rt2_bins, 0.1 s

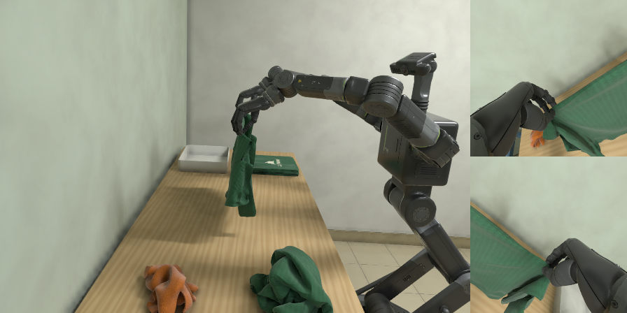R 677 -170 407, 20 2 -98, 98 8 20, 0, tips 17 44 122, 18 59 126, 4 55 125, -13 51 122, -28 53 109. L 677 173 406, 20 1 -98, -98 -3 -20, 0, tips 18 -44 122, 29 -57 125, 5 -60 126, -13 -53 122, -28 -54 110. Base. Camera 669 1381 678, 2 -96 -29, -100 -4 5

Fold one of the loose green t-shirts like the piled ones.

0 128 128 128 128 128 128 255 128 128 128 128 128 128 128 128 128 128 128 128 128 128 128 128 128 128 128 128 128 255 128 127 128 128 128 128 128 128 128 128 128 128 128 128 128 128 128 128
